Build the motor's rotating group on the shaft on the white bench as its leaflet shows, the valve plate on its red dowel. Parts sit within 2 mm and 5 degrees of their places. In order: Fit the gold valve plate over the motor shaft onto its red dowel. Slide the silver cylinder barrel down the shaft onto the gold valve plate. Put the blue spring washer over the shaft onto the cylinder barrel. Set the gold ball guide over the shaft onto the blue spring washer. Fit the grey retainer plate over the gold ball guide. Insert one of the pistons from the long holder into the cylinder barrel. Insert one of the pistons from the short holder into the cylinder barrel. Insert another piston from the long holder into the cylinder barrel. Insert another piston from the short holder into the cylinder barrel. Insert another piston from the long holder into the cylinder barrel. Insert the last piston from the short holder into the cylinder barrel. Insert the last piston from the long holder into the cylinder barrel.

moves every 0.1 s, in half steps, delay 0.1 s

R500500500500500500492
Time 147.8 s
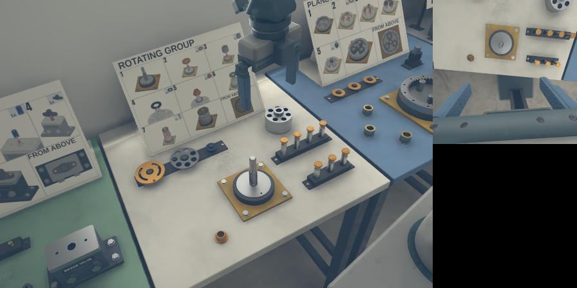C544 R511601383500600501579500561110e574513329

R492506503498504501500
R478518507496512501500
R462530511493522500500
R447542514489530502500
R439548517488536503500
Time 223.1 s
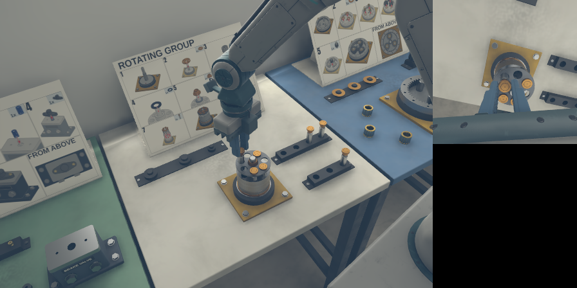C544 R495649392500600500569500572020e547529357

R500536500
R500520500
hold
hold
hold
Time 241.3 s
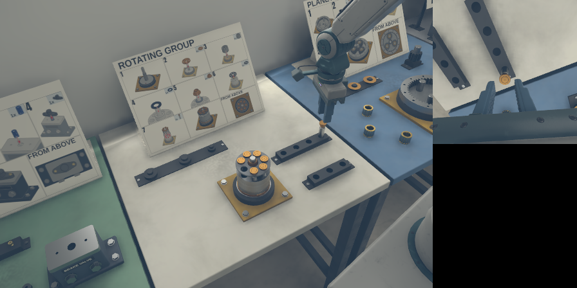C544 R556662434500600500485500599031e586537384

R498526501
R498530501
R497524499
R499514498
hold
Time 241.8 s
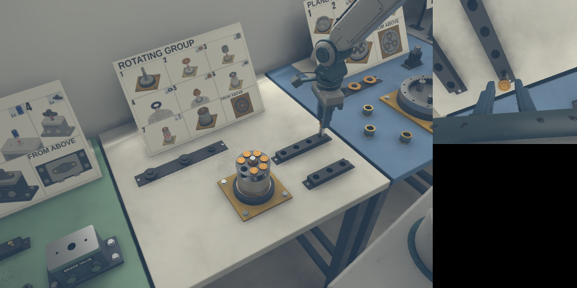C544 R556667434500600500485500599031e585540387

hold
R500500500500500500469
hold
hold
hold
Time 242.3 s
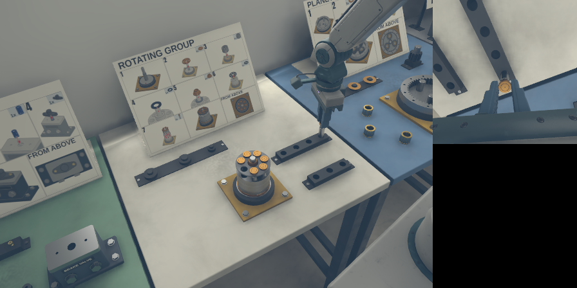C544 R556668434500600500486500599020e585540388

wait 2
R500478500
R500452500
R500420500
R500402500e521456452
R496390498
R490390492
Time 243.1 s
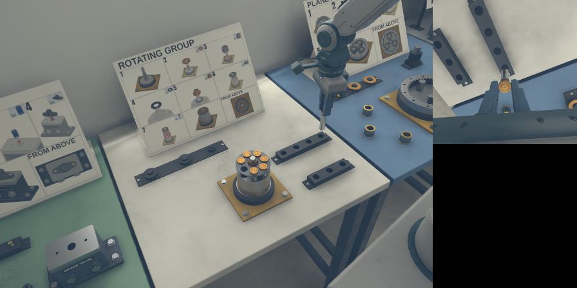C544 R556654434500600500485500599020e587533380

R467404476
R444426456
R424458438
R413482428
R409498426
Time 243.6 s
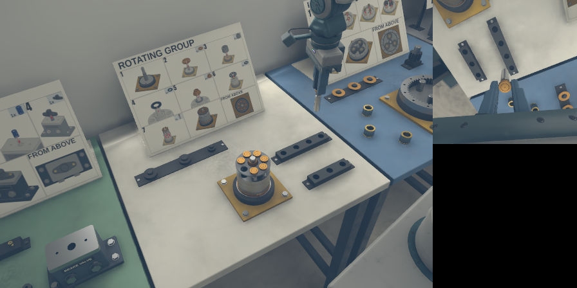C544 R546632426500600500485500599020e585523366

R407500427
R409500426
R409500426
R412500427
R410500428
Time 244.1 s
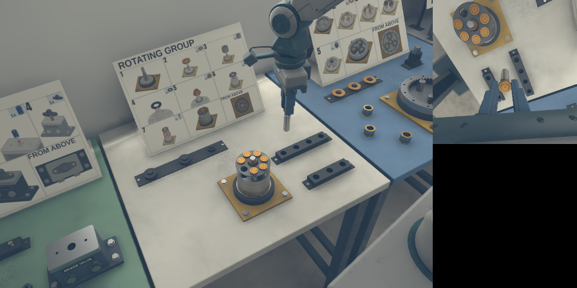C544 R523632407500600500485500599020e575521360

R409500426
R410500428
R424506438
R441514453
R465526473
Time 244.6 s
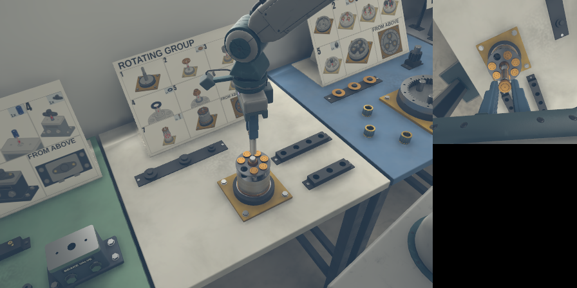C544 R501633389500600500485500599020e564522358

R485534488
R498524497
hold
hold
hold
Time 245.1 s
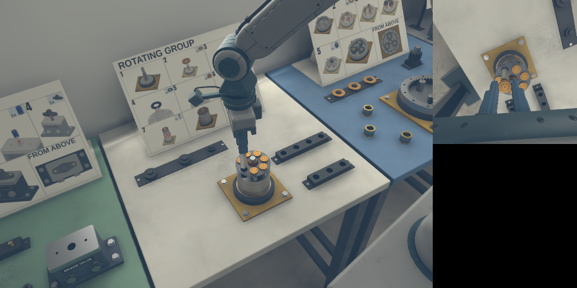C544 R496638385500600500485500599020e560525360

R501500502
R501506502
R501516502
R500526500e494510516
R500530500
R503532501
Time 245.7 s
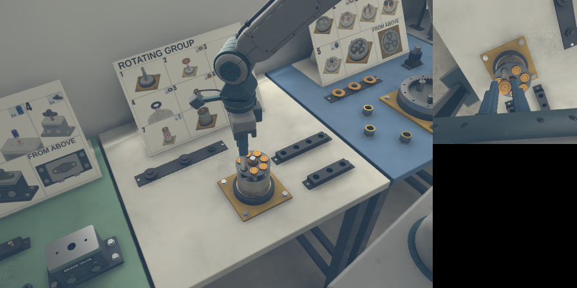C544 R496641385500600500485500599020e559526362

R500532500
R500534500502500499500
R500538500
R500540500
R500538500
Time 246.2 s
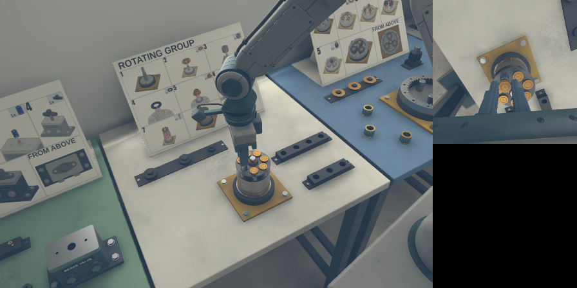C544 R496650385500600500485500599020e555530365

R500526500
R500512500
hold
R501502502
hold
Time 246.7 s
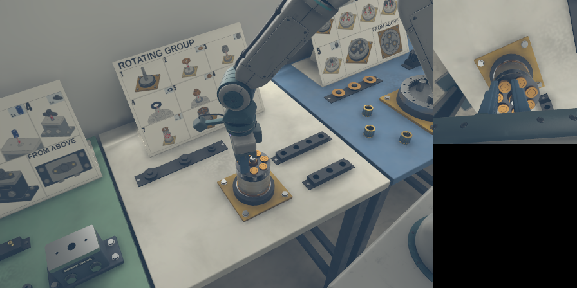C544 R496655385500600500485500599020e552532367

R501502502500500500511
hold
hold
hold
R500490500
R500466500
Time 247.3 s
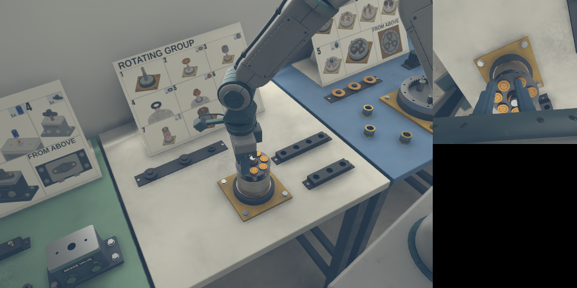C544 R496655385500600500485500599031e553532367

R507436503500500500540
R520410508498500501540
R533400516498500501540
R541402521500500500539
R538418520
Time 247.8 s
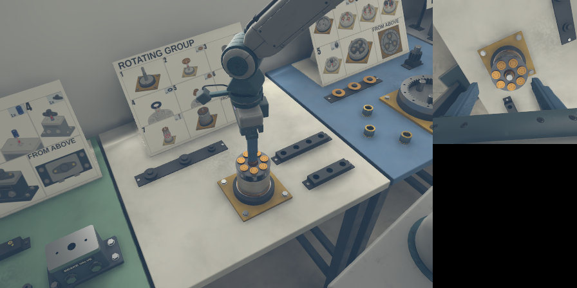C544 R501636388500600500485500599099e562524361

R529438514
R518464509
R508484504
hold
hold
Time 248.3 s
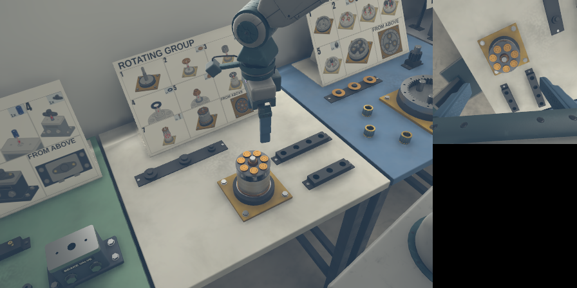C544 R506625390500600501485499599110e570519353

hold
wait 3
R502500499498500501500
hold
hold
hold
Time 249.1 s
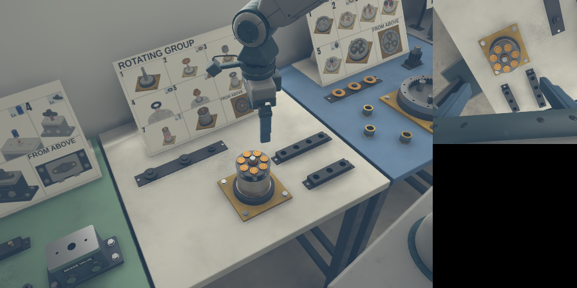C544 R506625390500600500485500599110e570519353

hold
hold
hold
hold
hold
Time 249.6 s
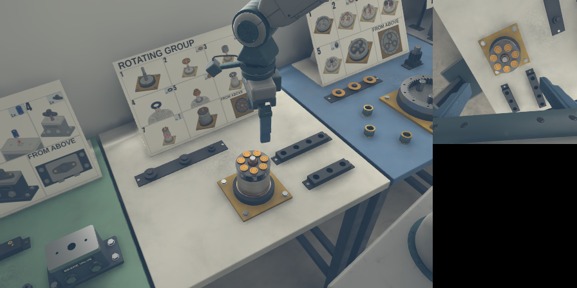C544 R506625390500600500485500599110e570519353

done
